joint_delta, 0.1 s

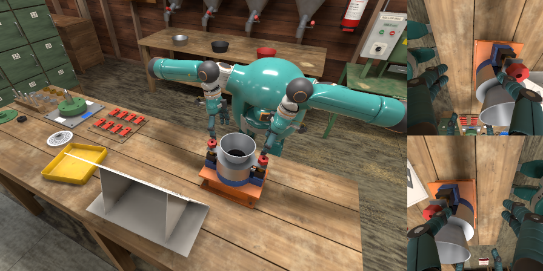R joints 123 70 -62 116 116 -91 -102, 418 -102 195, -1 20 -98, -100 -1 0, 92, tips 0 -52 147, 12 58 147, -12 58 147. L joints 128 69 -69 115 -63 87 78, 420 87 195, 0 -21 -98, 100 0 0, 90, tips 0 49 147, 12 -57 147, -12 -58 147. Torso joints 373. Base. Camera 1025 134 726, -68 -34 -66, -45 90 -1

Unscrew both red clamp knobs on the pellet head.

R490509501481496491472511t500489498i500501500m500500500 L500475495472492501494508t500509499i500500500m500500500 B500500500
